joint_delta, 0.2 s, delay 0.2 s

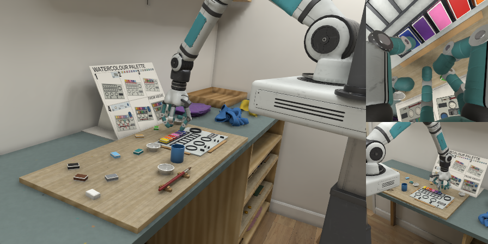R joints 5 50 98 3 29 -20, 621 -37 52, 6 2 -100, 97 22 7, 35, tips 0 -41 146, 26 -8 108, 11 15 146, -11 15 147, -26 -8 109. Torso joints 778. Base. Camera -186 875 406, 62 -74 -27, -75 -65 9

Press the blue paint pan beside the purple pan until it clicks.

R500515493502492498500t500499502i500500500m500500500r500500500l500500500 B500500500
